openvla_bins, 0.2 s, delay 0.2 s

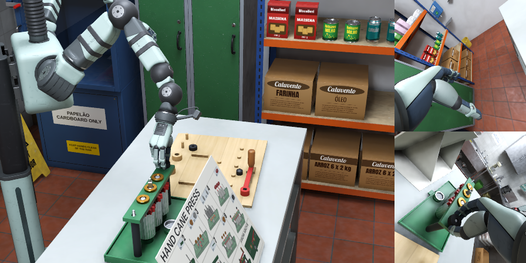R -96 91 1650, 3 89 46, -35 44 -82, 23, tips 13 21 105, 20 57 105, 5 56 105, -9 36 47. L -225 -364 2342, 2 88 47, -93 19 -31, 81, tips 13 10 103, 18 -89 104, 3 -89 105, -11 -90 102. Base. Camera 1013, -3 -88 -47

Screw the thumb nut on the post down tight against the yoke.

128 128 128 129 183 157 74 128 121 130 128 132 129 128 131 129 128 128 128 128 128 127 128 128 128 255 128 128 128 128 128 128 128 128 128 128 128 128 128 128 128
